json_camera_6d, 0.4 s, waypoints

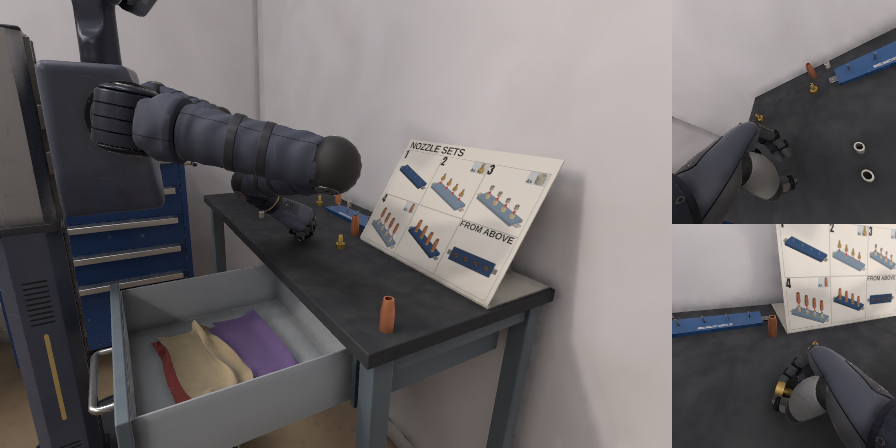R -90 26 1016, 2 64 76, 100 5 -7, 8, tips 15 31 124, 16 63 125, 7 45 63, -10 42 56, -22 41 51. L -279 -146 1271, -3 96 29, -58 22 -79, 24, tips 15 -27 124, 23 -66 125, 6 -66 125, -10 -40 66, -21 -39 60. Base. Camera 1147, 3 -95 -30
{"right": {"position": [-0.090, 0.026, 1.016], "rotation": [0.088, -0.763, 0.640, 0.996, 0.052, -0.074], "gripper": 0.008, "thumb": [0.015, 0.031, 0.124], "index": [0.016, 0.063, 0.125], "middle": [0.007, 0.045, 0.063], "ring": [-0.010, 0.042, 0.056], "little": [-0.022, 0.041, 0.051]}, "left": {"position": [-0.279, -0.146, 1.271], "rotation": [0.817, 0.194, -0.543, -0.576, 0.223, -0.787], "gripper": 0.024, "thumb": [0.015, -0.027, 0.124], "index": [0.023, -0.066, 0.125], "middle": [0.006, -0.066, 0.125], "ring": [-0.010, -0.040, 0.066], "little": [-0.021, -0.039, 0.060]}, "base": [0.000, 0.000, 0.000]}

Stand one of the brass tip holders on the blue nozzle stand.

{"right": {"position": [-0.087, 0.010, 1.018], "rotation": [0.091, -0.644, 0.759, 0.996, 0.055, -0.072], "gripper": 0.000, "thumb": [0.016, 0.043, 0.121], "index": [0.017, 0.052, 0.122], "middle": [0.007, 0.044, 0.063], "ring": [-0.010, 0.042, 0.056], "little": [-0.021, 0.041, 0.051]}, "left": {"position": [-0.279, -0.147, 1.271], "rotation": [0.817, 0.193, -0.543, -0.576, 0.223, -0.787], "gripper": 0.024, "thumb": [0.015, -0.027, 0.124], "index": [0.023, -0.066, 0.125], "middle": [0.006, -0.066, 0.125], "ring": [-0.010, -0.041, 0.066], "little": [-0.021, -0.039, 0.060]}, "base": [0.000, 0.000, 0.000]}
